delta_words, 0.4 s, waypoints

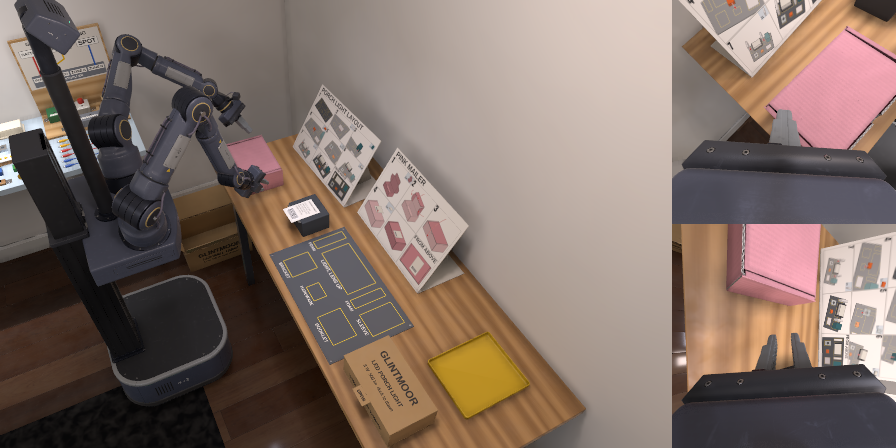R -254 1372 1468, 36 72 59, 61 -66 44, 20. L -339 1354 1775, 62 77 -14, -40 16 -90, 0. Base. Camera 1485, 1 73 68, 100 -1 0

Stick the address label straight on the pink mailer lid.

R right 58 down 21 near 115 tipaway 17 ccw 5 tipright 18 L right 24 up 8 near 23 tipaway 4 cw 23 tipleft 12 B500500500
